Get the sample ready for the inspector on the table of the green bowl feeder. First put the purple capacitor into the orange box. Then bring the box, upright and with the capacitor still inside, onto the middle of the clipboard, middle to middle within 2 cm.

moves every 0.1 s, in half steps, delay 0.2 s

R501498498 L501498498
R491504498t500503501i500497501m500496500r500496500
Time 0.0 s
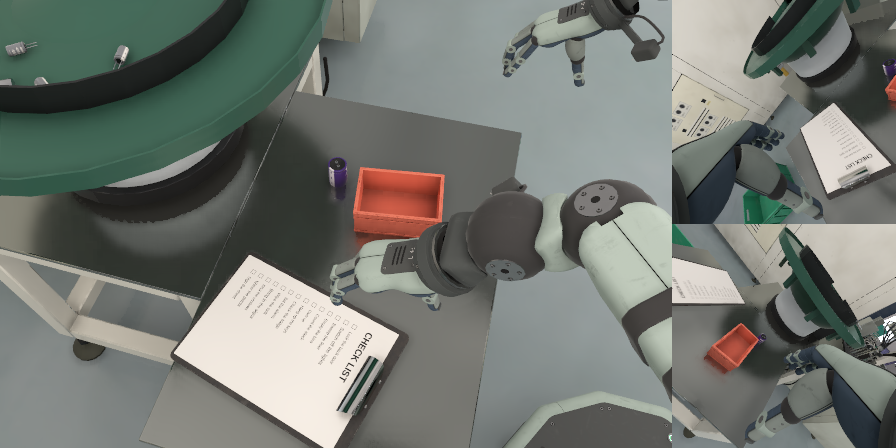C557 R568657414501600500404500528080t513490603i518589604m503590605r489590602e592581353 L508648325500600500596500471081t513510603i518411604m503411605r489410602e559584257

R473516500500498502500t500507501i500493501m500493500r500493500
R452528506501494504500t500510501i500490501m500490500r500490500
R436538509501492506500t500506500i500495500m500495500r500495500
R424546510501492506500t500504500i500496500m500495500r500495500 L501500498
R416550508502490508500t500504500i500498500m500498500
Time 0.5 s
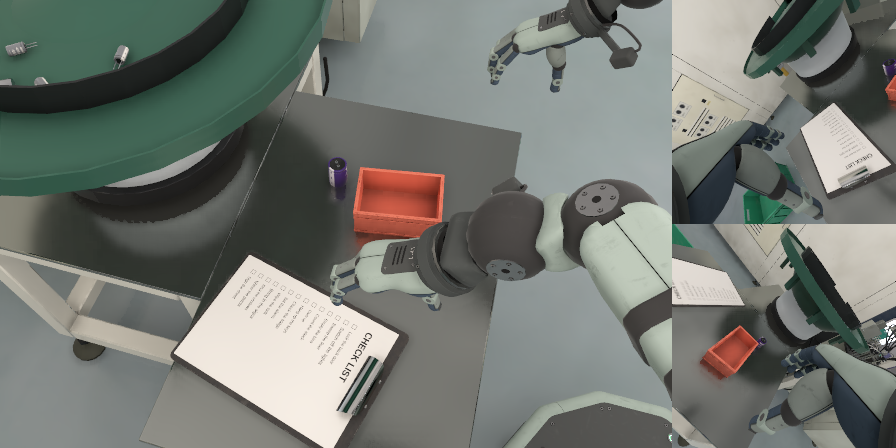C557 R561662415499600500403499526070t513498605i518580606m503581605r490581602e589583355 L508648325500600500596500471081t513510603i518411604m503411605r489410602e559584257

R412552509502486510500t500515501i500492501m500495500
R412552509501484512500t500501500i500499500m500498500r500499500
R412554511501484512500t500507500i500496500m500497500
R412554511501484514500t500494499i500502499m500501500e463560544
R410554510501484514500m500501500
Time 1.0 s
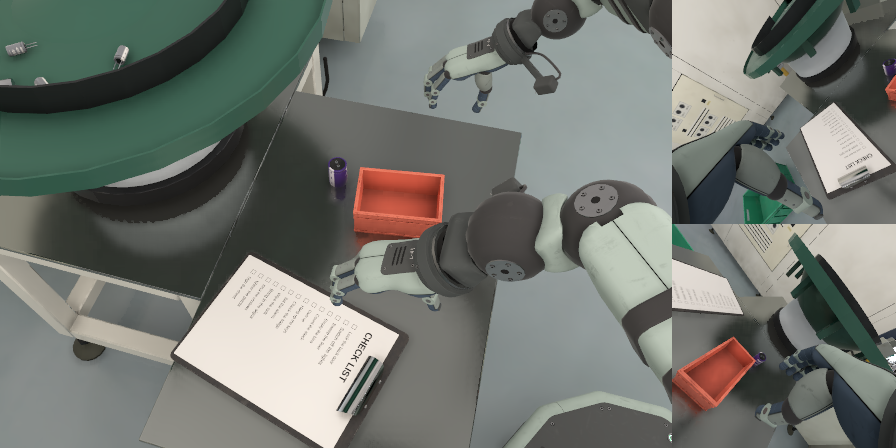C557 R537676418491600500401491514056t513506605i518575606m503576605r490578602e580593364 L508648325500600500596500471081t513510603i518411604m503411605r489410602e559584256

R409554508501484512500m500501500
R410554510503486512500
R412552511503486512500
R416552510501486512500
R424552508500488510500
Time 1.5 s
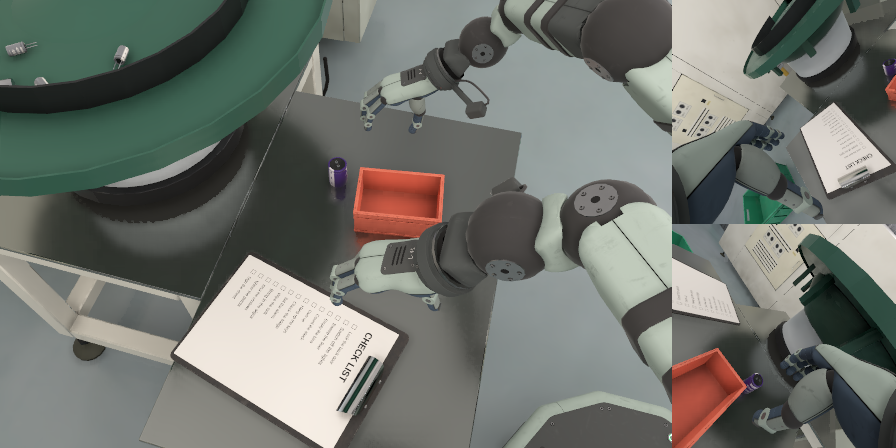C557 R513691421480598499402480500062t513502604i518576605m503577605r490578602e572609376 L508648325500600500596500471081t513510603i518411604m503411605r489410602e559584256

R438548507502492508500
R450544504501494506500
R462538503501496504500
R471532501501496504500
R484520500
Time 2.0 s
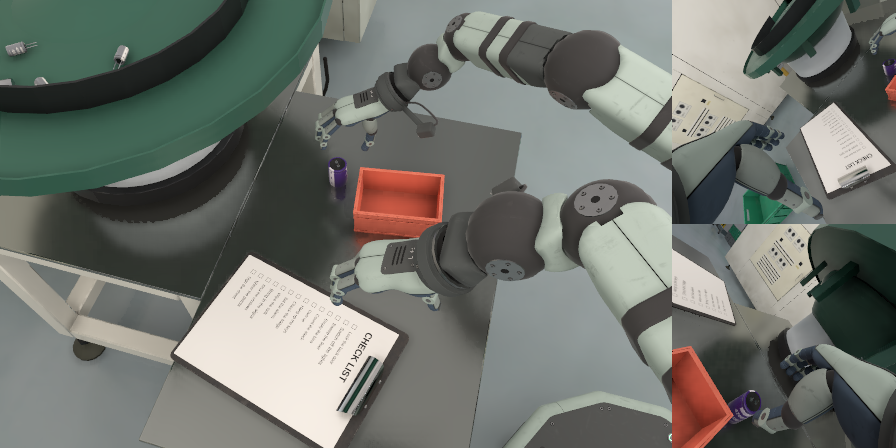C557 R495704424474596497404474492062t513502604i518576605m503577605r490578602e570630386 L508648325500600500596500471081t513510603i518411604m503411605r489410602e559583256

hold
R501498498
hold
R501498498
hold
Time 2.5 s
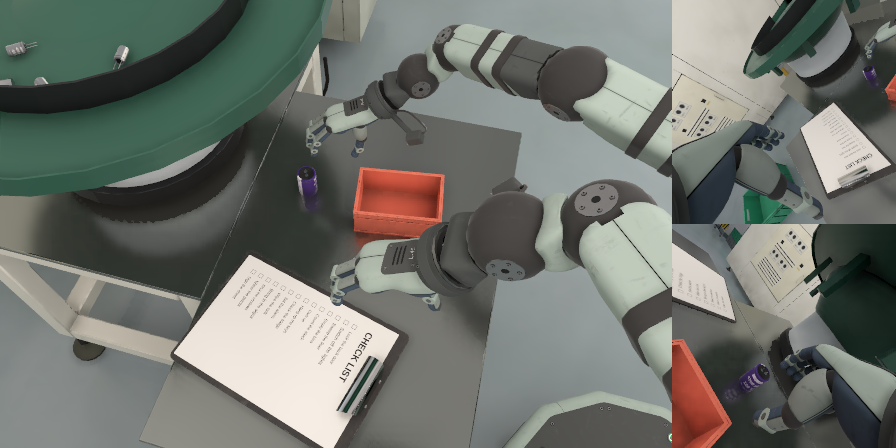C557 R492708424473596497404472491062t513502604i518576605m503577605r490578602e570638389 L508648325500600500596500471081t513510603i518411604m503411605r489410602e559583256

hold
R485498491502510500500
R468498485502520500500
R458498479500526500500
R458498481500532500500
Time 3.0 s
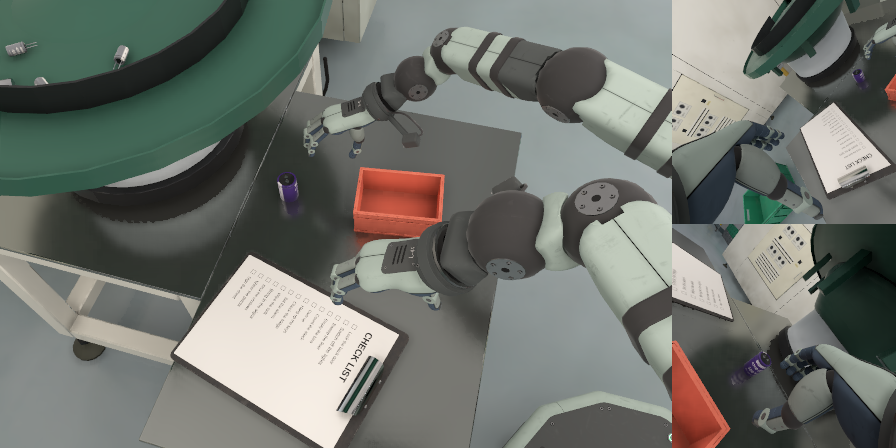C557 R490708424473596499404473495062t513502604i518576605m503577605r490578602e569638388 L508648325500600500596500471081t513510603i518411604m503411605r489410602e559583256

R458498481502534500500
R458498481502532500500
R463498484502526501500
R470500487502520501500
R484498492
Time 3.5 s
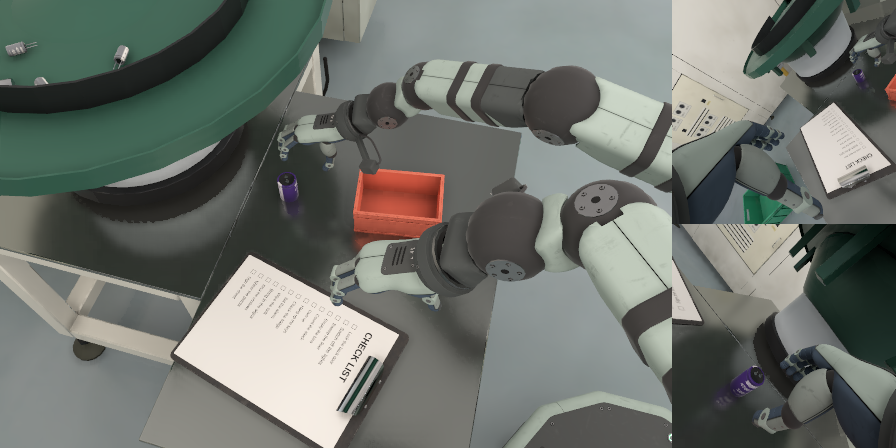C557 R478709420473596506406473522062t513502604i518576605m503577605r490578602e562634376 L508648325500600500596500471081t513510603i518411604m503411605r489410602e559583256

R495496495
R501498498500500500500
hold
R500498498500502500500
R490498494500508500500
R479498489500514500500
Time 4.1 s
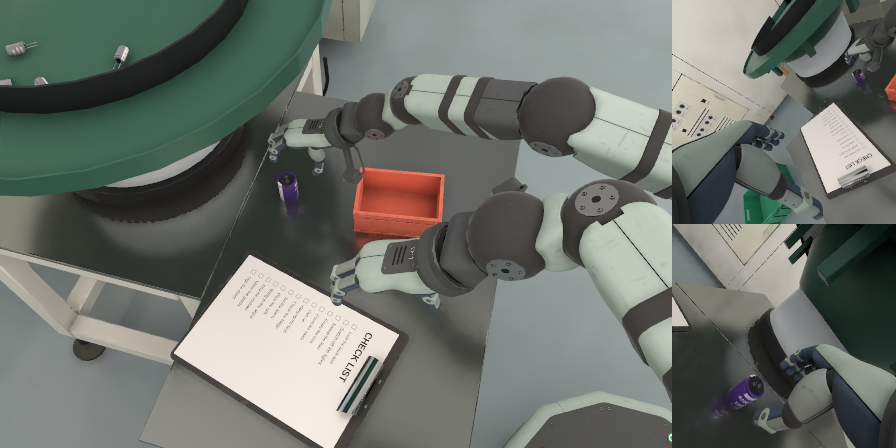C557 R475709419473596508408472528062t513502604i518576605m503577605r490578602e561635373 L508648325500600500596500471081t513510603i518411604m503411605r489410602e559583256

R474498488500518500500
R479498489500516498500
R488498493
R497498497502504500500
hold
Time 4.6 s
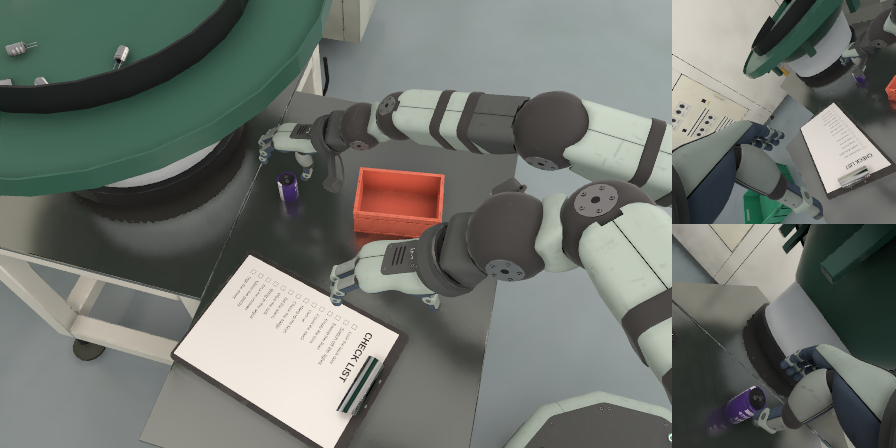C557 R469709417475596510412473538062t513502604i518576605m503577605r490578602e559638370 L508648325500600500596500471081t513510603i518411604m503411605r489410602e559583256

hold
hold
hold
R503496497
R505494495
hold
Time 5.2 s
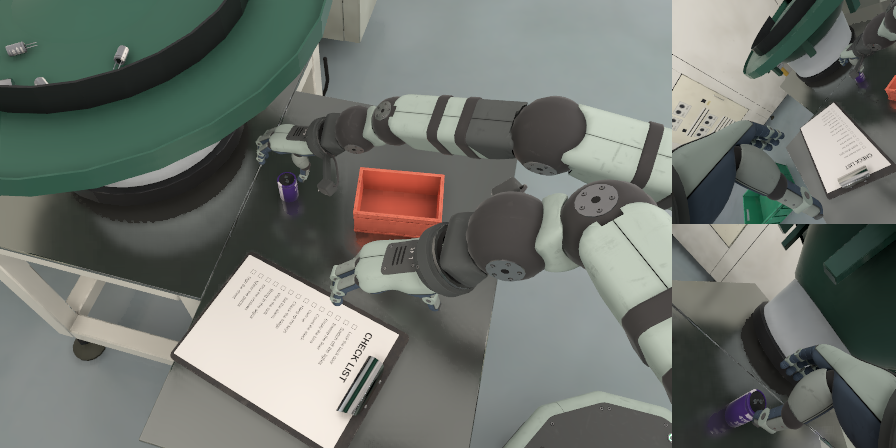C557 R469709417476596512412473540062t513502604i518576605m503577605r490578602e559639369 L508648325500600500596500471081t513510603i518411604m503411605r489410602e559583256

hold
hold
R502522500t500504500i500496500m500497500r500497500
R500544502499500502500t500508500i500493500m500493500r500494500
R500554502t500511500i500490500m500490500r500491500
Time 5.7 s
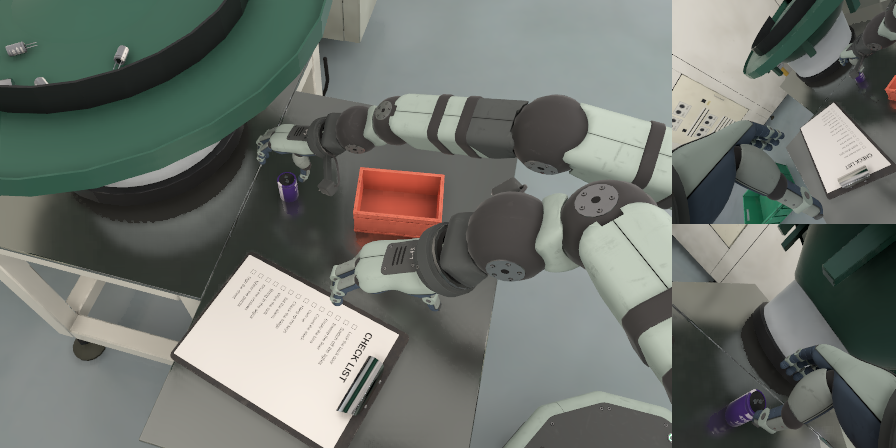C557 R469709416476596512412473540062t513502604i518576605m503577605r490577602e558638369 L508648325500600500596500471081t513510603i518411604m503411605r489410602e559583256

R500550500t500511500i500489500m500489500r500489500
R501540498t500511500i500489500m500489500r500489500
R503528497t500509500i500495500m500495500r500490500
R503514497t500503500i500495500m500495500r500495500
Ri500499500m500498500r500495500
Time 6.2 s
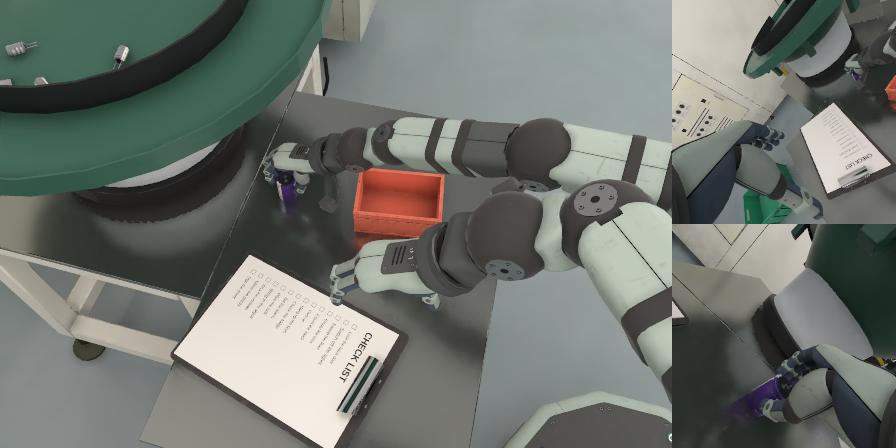C557 R469722417475596511412473540032t513517604i518561605m503562605r490563602e559651371 L508648325500600500596500471081t513510603i518411604m503411605r489410602e559583256

Rt500506499i500496499m500496499
R503500497500498500500t501514497i500493498m500495498r500497500
Rt501515496i500493498
Rt501516496i500491498m500492498r500498500
Rr500497500
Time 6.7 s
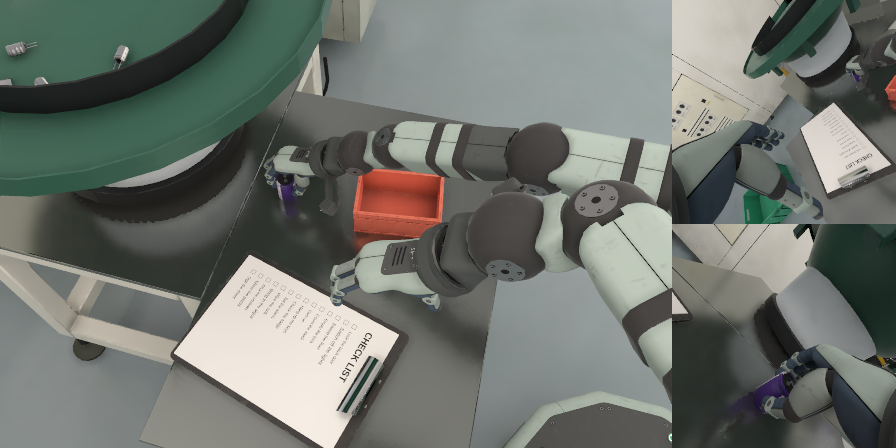C557 R469723417475596511412472539028t513519604i518558605m503561605r490556602e560653372 L508648325500600500596500471081t513510603i518411604m503411605r489410602e559583256

R503498497t500512497i499492498r500497499
Rt500509498i499495499m501494498
R503498497t500511498m501494498
R503496497t500512497i499494499r500499500
R509482496t500514497i499493499m501493499
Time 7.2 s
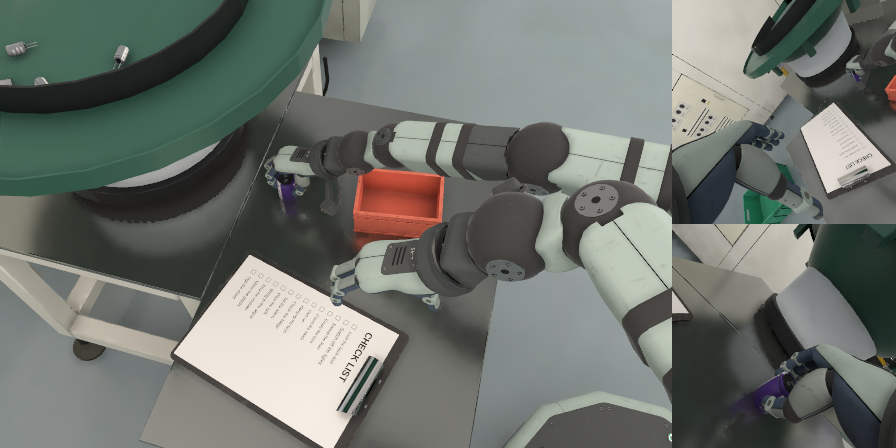C557 R469723417475596511412472539027t513519604i518557605m503561605r489555602e560653372 L508648325500600500596500471081t513510603i518411604m503411605r489410602e559583256

R517464496t500515496
R525440494500496502500t500516496i500492498r500498499
R537428491500492500500t500511498i500495499m500494498
R554426487502484500500t500512497
R574436484502478500500t500514497i499494499r501499500e513410485
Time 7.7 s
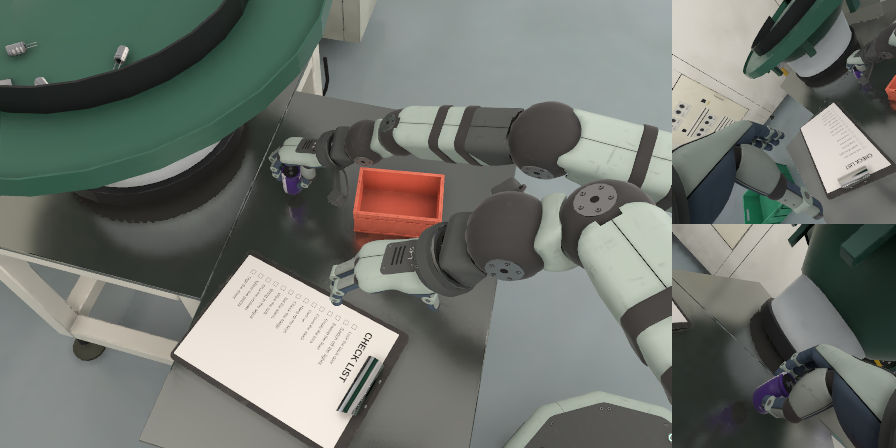C557 R472715416474596510412472538027t513519604i518557605m503560606r489554602e559642370 L508648325500600500596500471081t513510603i518411604m503411605r489410602e559583256

R590456480500474498500t500516496i499493498m501493498e518426489
R598474478500472498500e522442505
R600490478500470500500t500518496i499492498m501492498e521462518
R598498478500470500500
R589504478498474499500
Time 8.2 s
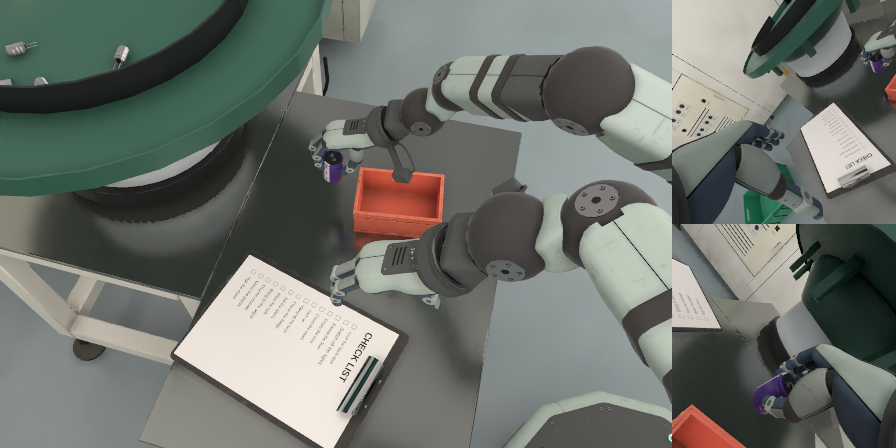C557 R493703411473596505406472518027t513519604i518556605m503560605r490554602e563619367 L508648325500600500596500471081t513510603i518411604m503411605r489410602e559584256

R580502480498478499500t500516496
R570502483500482500500t499514496i500493498
R558502484500486500500t499513497i500494498m500493498
R546500487500490500500t499512497r500499500
R535500491500492498500i499495499
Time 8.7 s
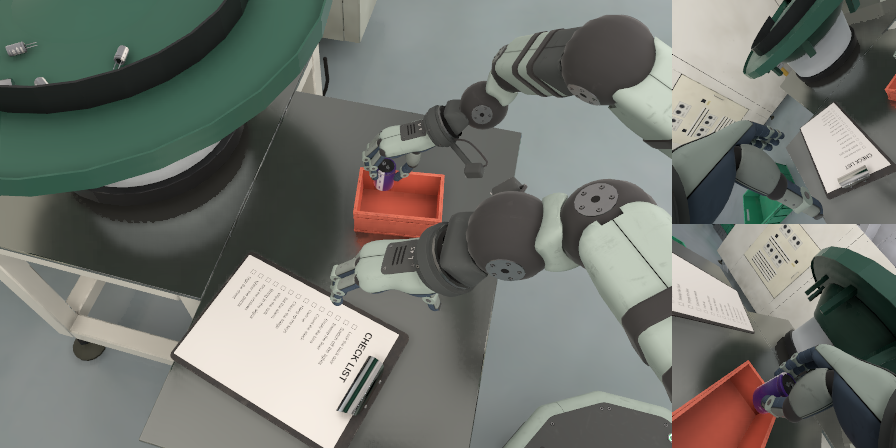C557 R514704407472596500404472499027t513519605i518556605m503560606r490554602e567613372 L508648325500600500596500471081t513510603i518411604m503411605r489410602e559583256

R521500493t499513497
Rt500514497
R503498497500500500500
hold
R502502500
R500518500
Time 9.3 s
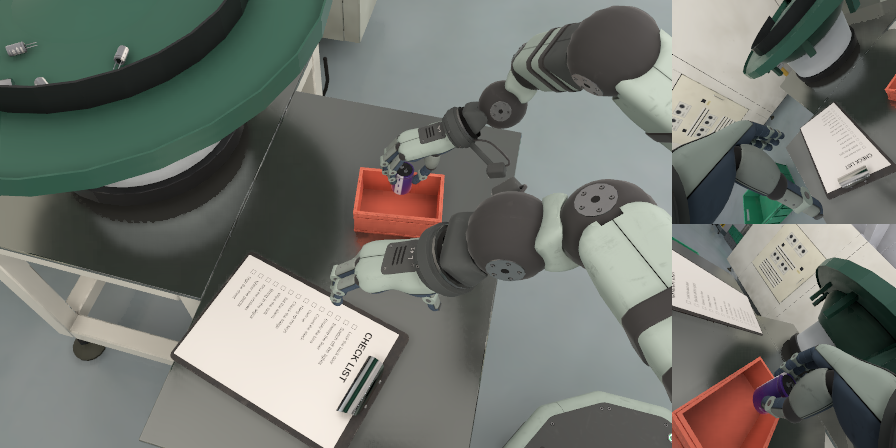C557 R520704405473596498404473494027t513518605i518556605m503560605r490554602e569613375 L508648325500600500596500471081t513510603i518411604m503411605r489410602e559583256

R500536498t500512497
R500550498
R501556498
R501550498t500514497e488548511
R501542498
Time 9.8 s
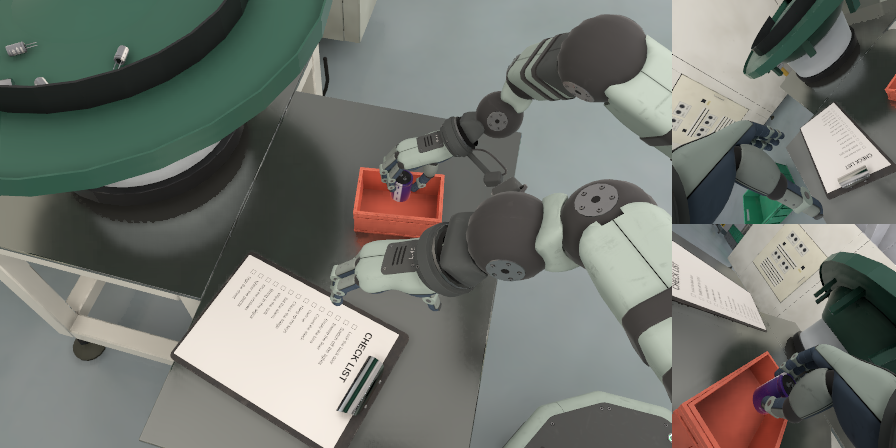C557 R520711405473596498404473495027t513518604i518556605m503560605r490554602e568618377 L508648325500600500596500471081t513510603i518411604m503411605r489410602e559583256

R501528498t500515496i499494498m501493498
R501520498r500498499
hold
Rt500516496i500493498
Rt500517496i500492498m501492498r500499500
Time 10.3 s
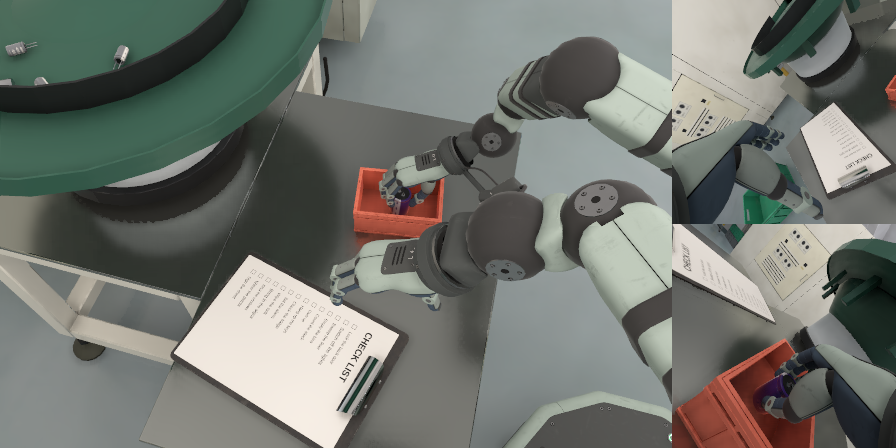C557 R520722405473596498404473495027t513519604i517556605m503560605r490554602e566627379 L508648325500600500596500471081t513510603i518411604m503411605r489410602e559584256

Rt500518495
Rt500514497i499494499m501494498
Rt500504499i500498499m500498499r500499500
Rt500499500i499500500m499500500r500500499
R501498498i500501500
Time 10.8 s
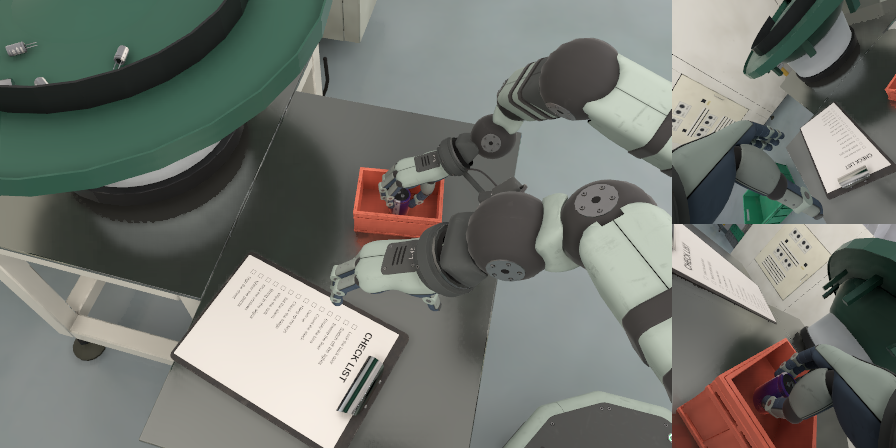C557 R520722405473596498404473495027t513519604i518557605m504560606r489555602e566627379 L508648325500600500596500471081t513510603i518411604m503411605r489410602e559584256

Rt500499500m500501500r500501500
Rt500499500i500501500r500502500
Rt500497500i500503500m501503500r500504500
Rt500493500i500509500m500506500r500509500
Rt500493500i500510500m500507499r500511500
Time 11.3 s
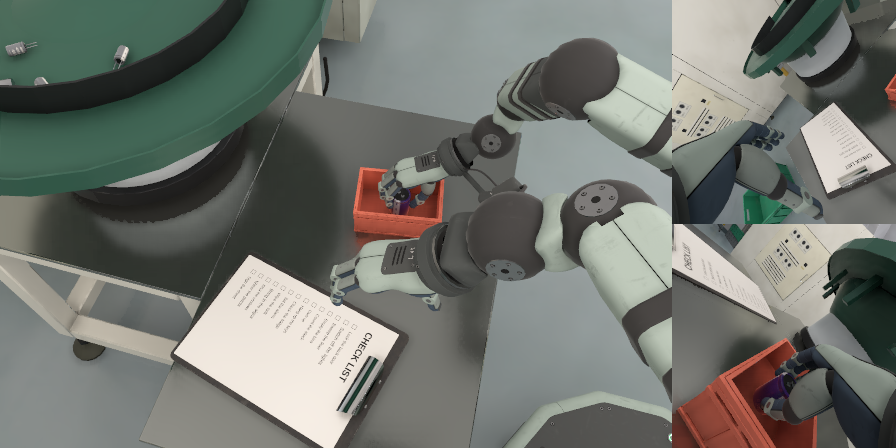C557 R520722405473596498404473495031t513516604i518559605m503562606r489556602e566627379 L508648325500600500596500471081t513510603i518411604m503411605r489410602e559584256

Rr500510500
R502494500t500498500m500502500
R502482500
R501464498
R505446497
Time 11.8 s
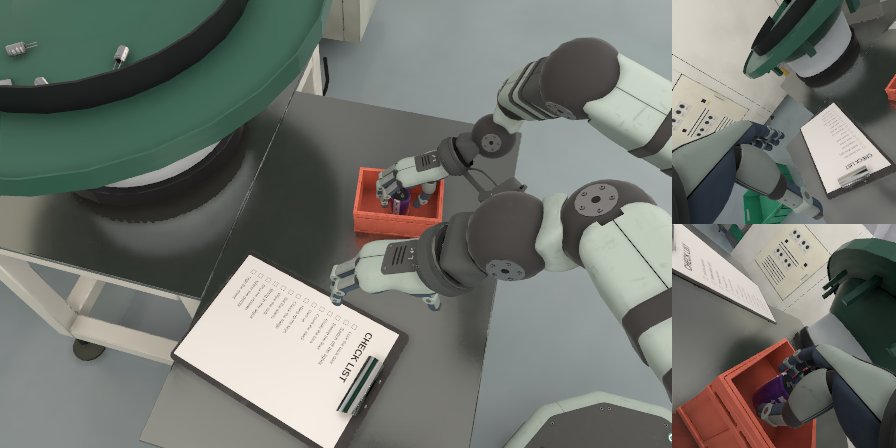C557 R521721405473596498404473495047t513509604i518569605m503569605r489569602e566627379 L508648325500600500596500471081t513510603i518411604m503411605r489410602e559584256

R514436497
R533450494
R553472489
R559490490
R553498491499500502500e528486532
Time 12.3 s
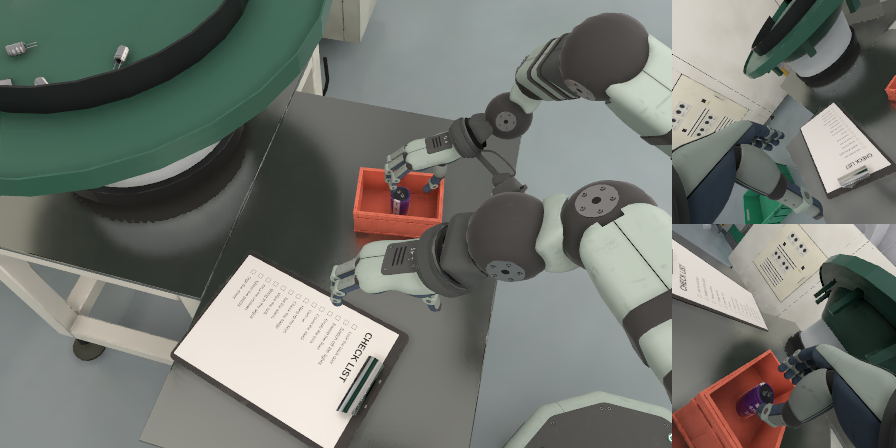C557 R525709404473596499404473495047t513509604i518569605m503569605r489570602e569616377 L508648325500600500596500471081t513510603i518411604m503411605r489410602e559584256

R543502491e537484540
R535500491500498500500e535486535
R521498495e519492518
hold
hold
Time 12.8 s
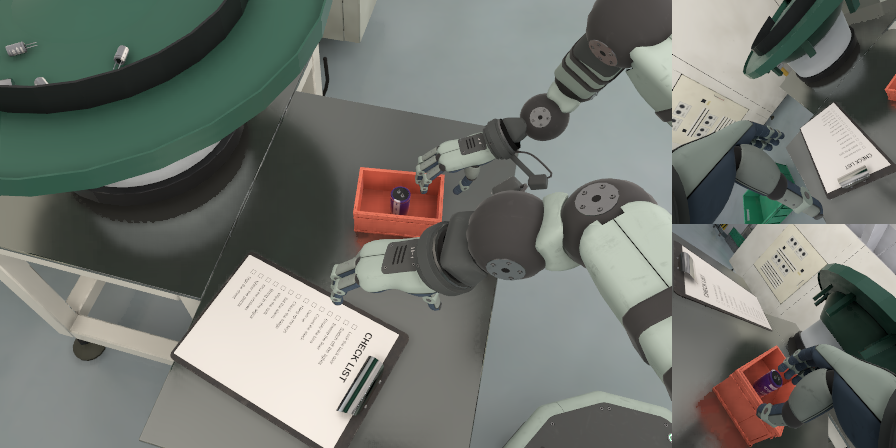C557 R537709403472596498404472494047t513509604i518569605m503569605r489570602e576612384 L508648325500600500596500471081t513510603i518411604m503411605r489410602e559584256

hold
hold
hold
R500514498t500505500i500496500m500496500r500496500
R500528498t500506500i500495500m500495500r500495500
R500540498t500506500i500495500m500495500r500495500
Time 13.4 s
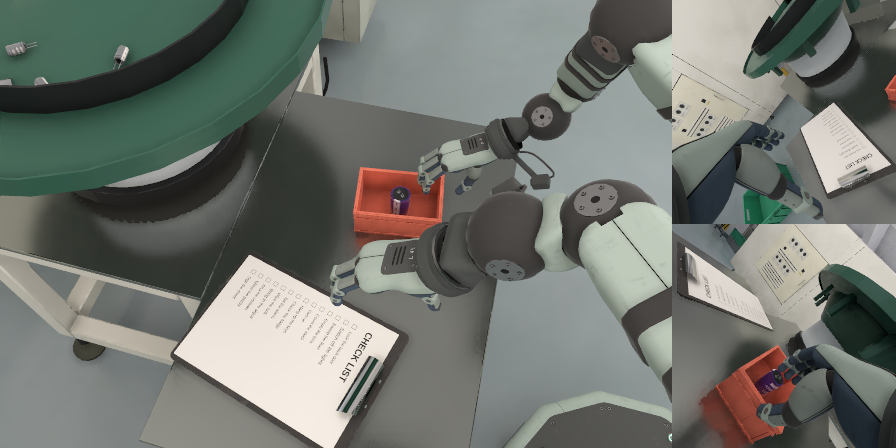C557 R537709403472596498404472494047t513509604i518569605m503569605r489570602e577611385 L508648325500600500596500471081t513510603i518411604m503411605r489410602e559583256

R500542498t500504500i500495500m500494500r500495500
R500538498t500504500i500495500m500495500r500495500
R501532498i500495500m500494500r500495500
R501524498t500504500i500495500m500494500r500495500
R501518498t500504500i500495500m500494500r500495500
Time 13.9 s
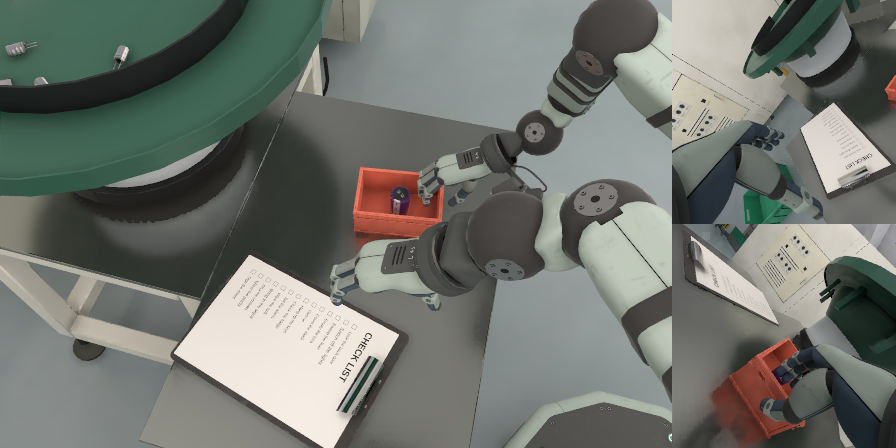C557 R537719403472596498404472494032t513516604i518561605m503561606r489562602e575620389 L508648325500600500596500471081t513510603i518411604m503411605r489410602e559583256

Rt500504500i500495500m500494500r500495500
Rt500504500i500495500m500494500r500495500
Rt500504500i500495500m500494500r500495500
Rt500504500i500495500m500494500r500495500
Rt500504500i500495500m500494500r500495500
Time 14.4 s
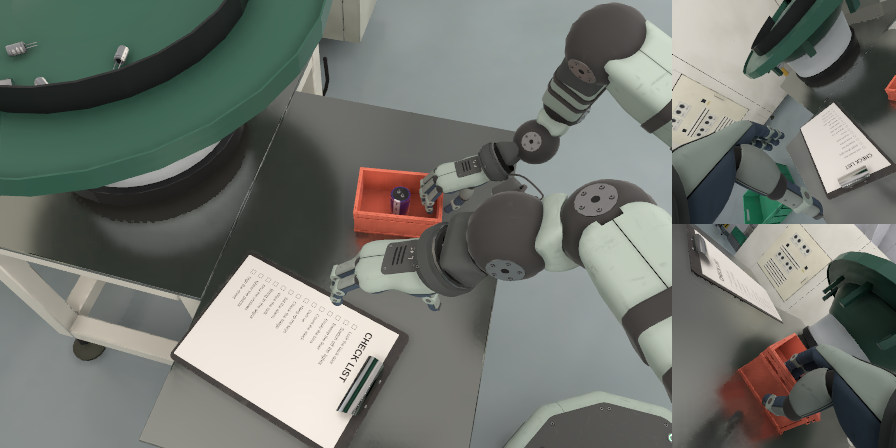C557 R537723403472596498404472494018t513522604i518554605m503552606r489554602e575624390 L508648325500600500596500471081t513510603i518411604m503411605r489410602e559583256

Rt500504500i500495500m500494499r500495500
Rt500505500i500495500r500495500
Rt500505500i500494500m500497500r500495500
Rt500501500i500497500m500499500r500495500
Rt501513495i499493496m501497498r500494500
